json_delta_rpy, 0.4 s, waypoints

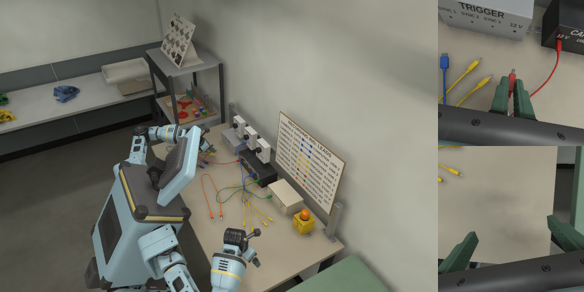R 385 -372 148, 33 9 -94, 26 -97 0, 110. L 585 396 95, 64 -3 -77, -4 -100 0, 10. Base. Camera 12 -962 1310, 32 71 -63, 89 -44 -4

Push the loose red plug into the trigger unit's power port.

{"right": {"position": {"x": 0.3, "y": -0.2, "z": -0.2}}, "left": {"position": {"x": 80.0, "y": 3.3, "z": -35.9}, "rotation": {"roll": 0.2, "pitch": -0.1, "yaw": 0.5}, "grip": 0.00}, "base": {"forward": 0.3, "left": 0.3, "turn_left": 0.0}}
